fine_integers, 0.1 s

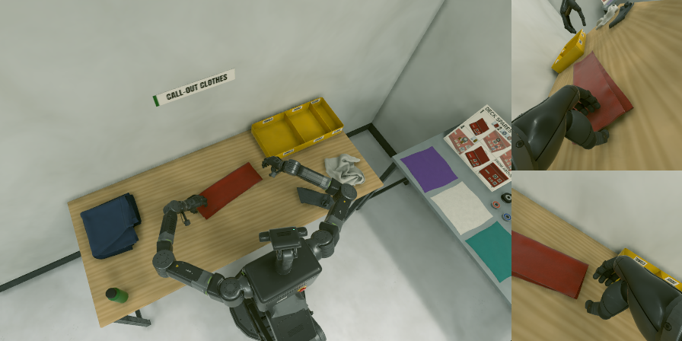R 550 -240 138, 8 22 -97, 99 9 11, 44, tips 14 18 124, 21 77 125, 4 77 125, -13 77 122, -27 79 109. L 555 180 20, 3 -17 -99, -17 97 -17, 45, tips 16 -17 124, 21 -77 125, 4 -77 125, -13 -78 121, -28 -80 109. Base. Camera -142 262 1736, 40 -24 -88, -46 -89 4
55035,-24008,13782,-20387,-22558,-3342,4406,1439,1752,12431,2144,7662,12518,405,7654,12532,-1273,7703,12194,-2737,7912,10923,55495,18029,1977,-2746,31027,-2687,4527,1592,-1685,12411,2093,-7694,12538,393,-7731,12539,-1293,-7761,12132,-2753,-8018,10941,0,0,0

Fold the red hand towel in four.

55052,-23992,13788,-20385,-22557,-3334,4427,1451,1728,12432,2140,7668,12515,408,7660,12528,-1269,7716,12194,-2741,7927,10922,55398,17945,1463,-2752,31032,-2800,4355,1503,-1768,12402,2093,-7494,12538,393,-7531,12539,-1293,-7561,12132,-2753,-7818,10941,7,5,0
